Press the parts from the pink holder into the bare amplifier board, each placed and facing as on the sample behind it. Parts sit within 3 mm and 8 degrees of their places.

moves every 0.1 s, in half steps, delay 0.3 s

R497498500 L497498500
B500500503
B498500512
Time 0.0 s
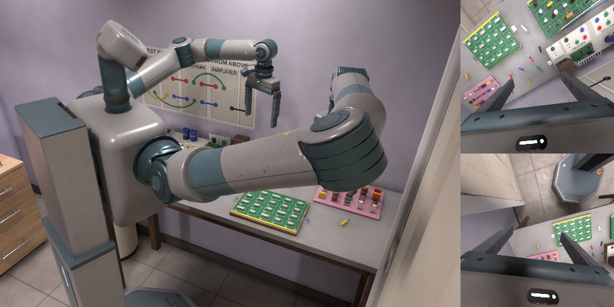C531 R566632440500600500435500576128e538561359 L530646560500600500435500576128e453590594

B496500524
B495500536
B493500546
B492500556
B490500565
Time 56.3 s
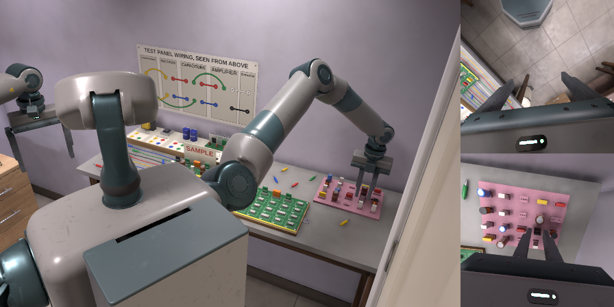C531 R624698508500600500589500455031e557581491 L361646478500600500420500440128e322590403

hold
R502498499500500500469
hold
hold
hold
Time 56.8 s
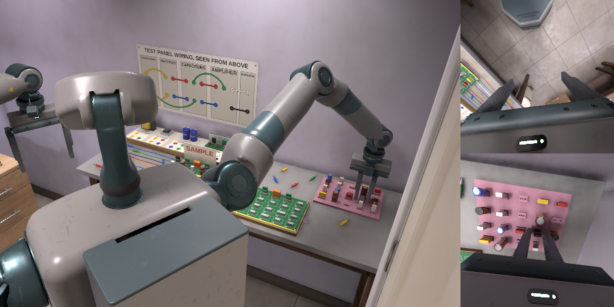C531 R623701508500600500589500455031e557582491 L361646478500600500420500440128e322590403

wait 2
R499484498
R499470498
R499444498
R498426497501502502500
R491422495501522502500
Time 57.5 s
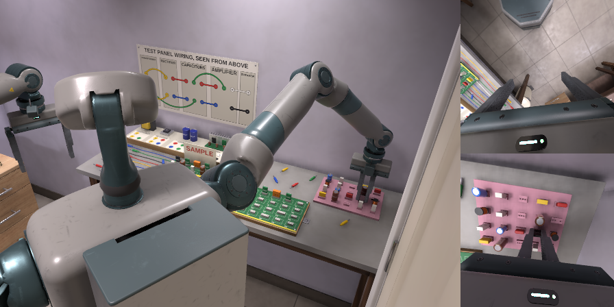C531 R624700508500600499589500455019e557582491 L361646478500600500420500440128e322590403

R478428494500546500500
R457444491500580500500
R437458491500608500500
R420474489500628500500
R410486489500634500500
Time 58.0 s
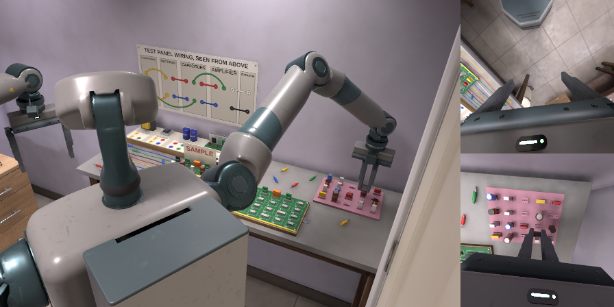C531 R622688508500600500584500446019e552575491 L361646478500600500420500440128e322590403

R405494486498636501500
R405498486500638503500
R403498487500638503500
R403498487501638502500
R403498487498638501500
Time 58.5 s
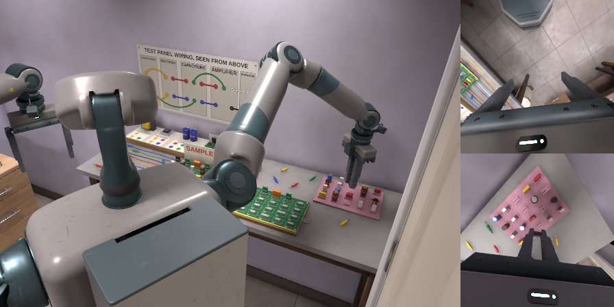C531 R607682506501600500516500401019e534572499 L361646478500600500420500440128e322590403

R402498485498638501500e396520526
R403498487498638501500
R405498486501638502500
R410498486501638502500
R416500487501634502500
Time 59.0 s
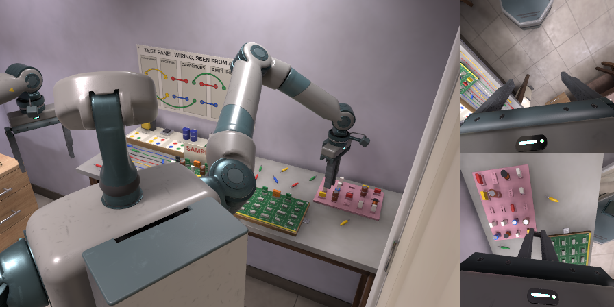C531 R587682504501600500427500432019e513575507 L361646478500600500420500440128e322590403

R430506489498616501500e425526508
R445516492498592501500
R467534493500558503500
R485548497
R496558495
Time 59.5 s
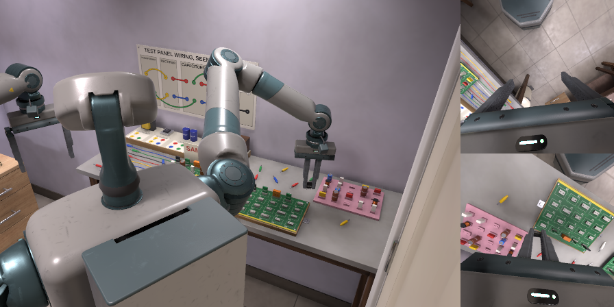C531 R569683502501600500402501520019e493579509 L361646478500600500420500440128e322590403

R500558497
R500542497
hold
hold
hold
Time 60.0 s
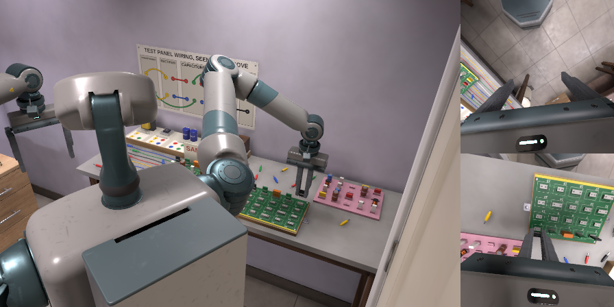C531 R565693502499600500410500544019e492586511 L361646478500600500420500440128e322590403

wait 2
R499504498
R499510498
R499516498
R499518498
R498524497
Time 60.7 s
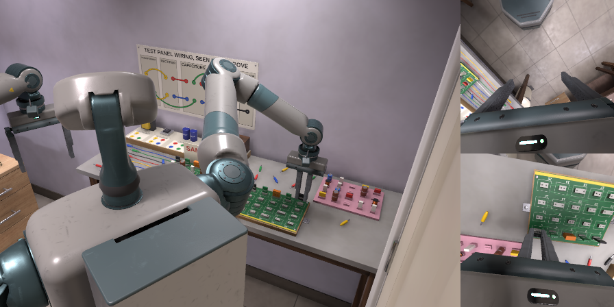C531 R565696502499600500410500544019e492587512 L361646478500600500420500440128e322590403

R496528498
R495526497500500500500
R495520497
hold
hold
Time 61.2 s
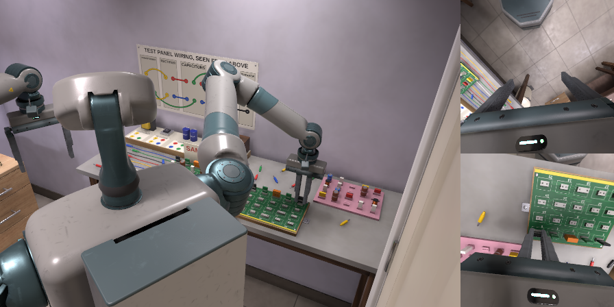C531 R565699502500600500410500544019e493590512 L361646478500600500420500440128e322590403

R498510497
R498502497498500501514
R499500496
R500498497
hold
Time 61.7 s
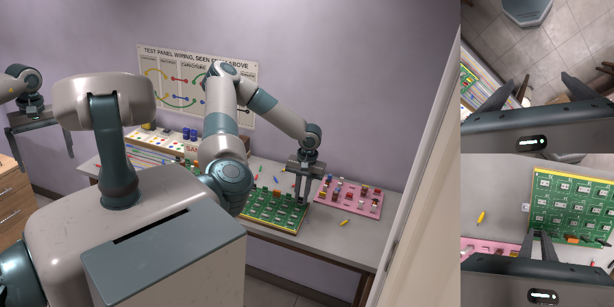C531 R565699502500600501410500544019e493590512 L361646478500600500420500440128e322590403

R499488496
R499470496
R502446499
R507430505
R516426510500500500491
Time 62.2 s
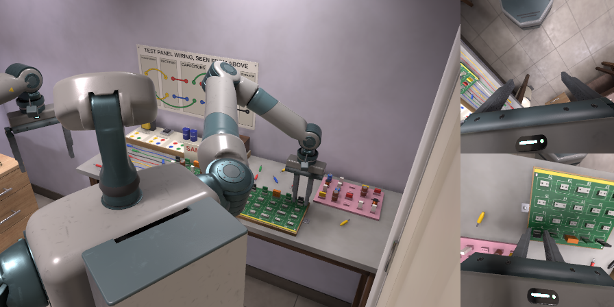C531 R565699502500600500410500543033e493590512 L361646478500600500420500440128e322590403

R538440526
R560458544e538494500
R582478563500502500500e562510505
R595492573
R598510573
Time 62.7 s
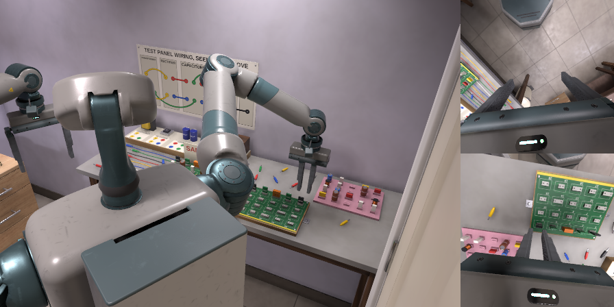C531 R569687505500600500410500543024e491584511 L361646478500600500420500440128e322590403

R592522568
R574526556
R555522541
R531514524
hold
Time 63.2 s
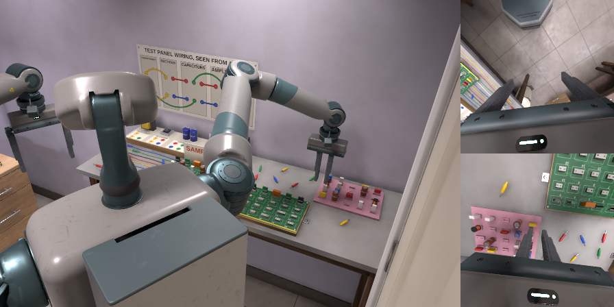C531 R587687519500600499410500544024e507589512 L361646478500600500420500440128e322590403

hold
hold
hold
hold
R500524497
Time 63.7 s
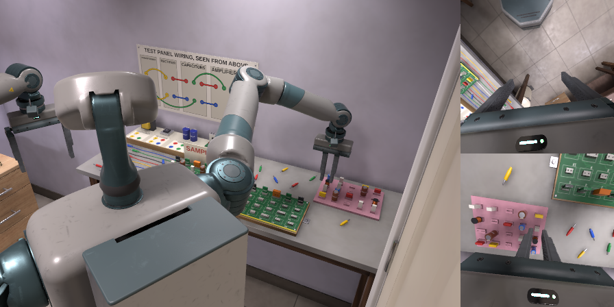C531 R593690524500600500410500544024e514593512 L361646478500600500420500440128e322590403

R502548496
R502560496
R502550499
R500530497
R499514498
hold
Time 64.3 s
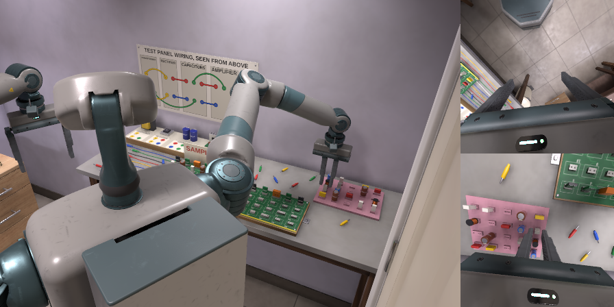C531 R593696523500600500410500544024e515597513 L361646478500600500420500440128e322590403

hold
hold
R500498497500502500476
hold
hold
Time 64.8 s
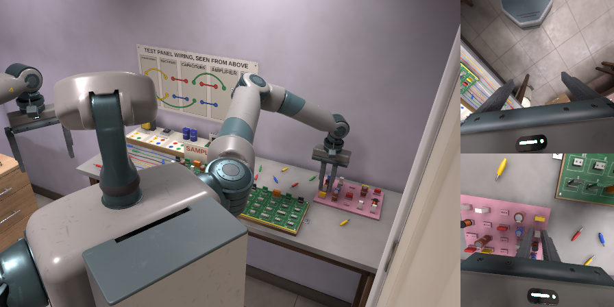C531 R593700524500600500410500544024e516599513 L361646478500600500420500440128e322590403

hold
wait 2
R500484497
R500470497
R500444497
R498428497
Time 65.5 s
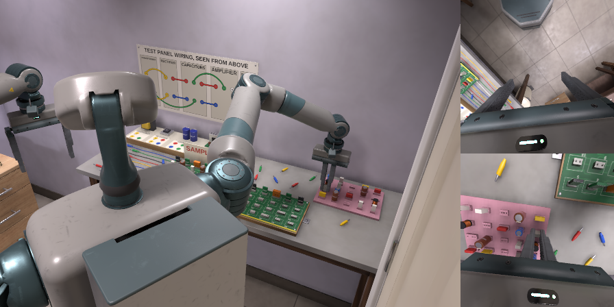C531 R593701523500600500411500545013e516599513 L361646478500600500420500440128e322590403

R485420497
R468428492
R437442488
R409458485500498500500
R384474482e389464495
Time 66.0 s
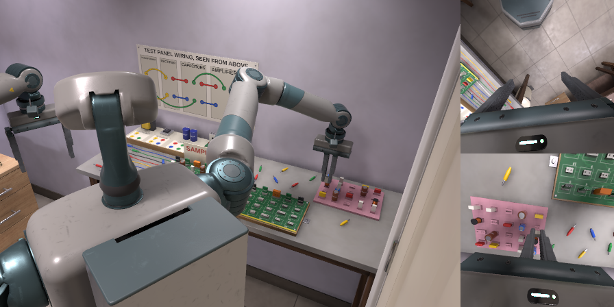C531 R592689523500600500411500545013e513594512 L361646478500600500420500440128e322590403

R369486479e379468491
R362494476
R360498478
R360498478
R360500478
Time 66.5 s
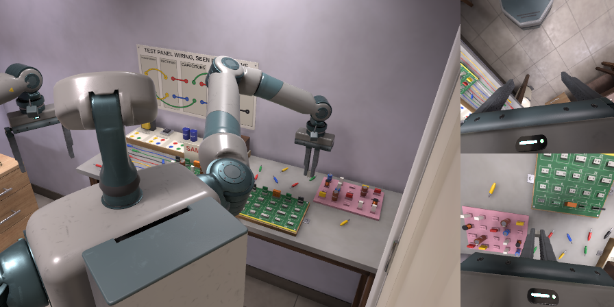C531 R572683521501600501410500544013e495586511 L361646478500600500420500440128e322590403

R362498476
R361498475e372488453
R367498477
R376498478500498503500
R400506482
